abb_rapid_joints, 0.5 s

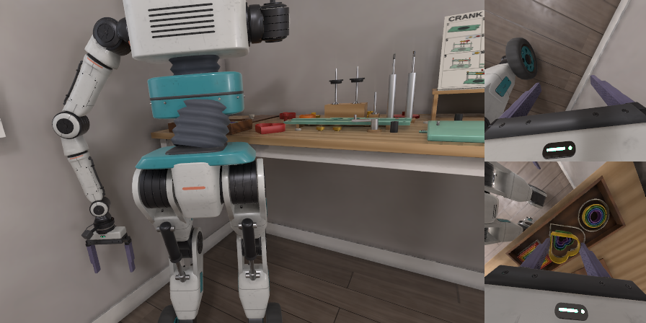R joints 103 5 -102 98 -78 78 -14, 371 46 920, 0 0 -100, 97 25 0, 75. L joints -6 40 -77 49 12 -9 69, 41 401 361, 0 0 -100, 0 100 0, 128. Torso joints 344. Base. Camera -818 -182 988, 96 7 -26, 5 -100 -7
T_ROB_R: MoveAbsJ [103.5,4.8,-101.7,97.7,-77.9,78.1,-14.0], vmax, fine, tool0;
T_ROB_R: g_MoveTo 74.7;
T_ROB_L: MoveAbsJ [-6.3,39.8,-77.4,49.0,11.9,-8.9,68.7], vmax, fine, tool0;
T_ROB_L: g_MoveTo 128.0;
Set_torso [344.0];
Set_base [0.0,0.0,0.0];

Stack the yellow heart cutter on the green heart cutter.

T_ROB_R: MoveAbsJ [101.8,4.9,-103.3,98.2,-79.8,76.4,-13.1], vmax, fine, tool0;
T_ROB_R: g_MoveTo 71.2;
Set_base [0.0,-0.1,0.0];
